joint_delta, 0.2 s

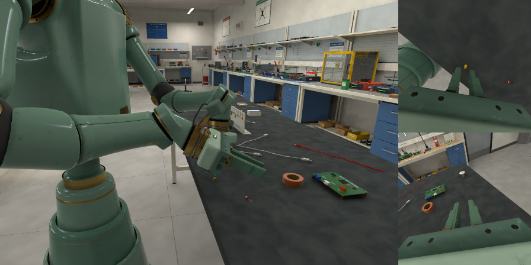R joints 29 48 -64 116 -4 -71 -75, 500 -222 138, 91 -1 -41, -2 -100 -1, 20. L joints 34 -1 -47 77 70 -120 -41, 409 -13 32, -8 -12 -99, 77 -63 1, 19. Torso joints 402. Base. Camera 416 -692 354, -7 96 -29, 100 7 0

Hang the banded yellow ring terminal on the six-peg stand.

L500497491471479538467500
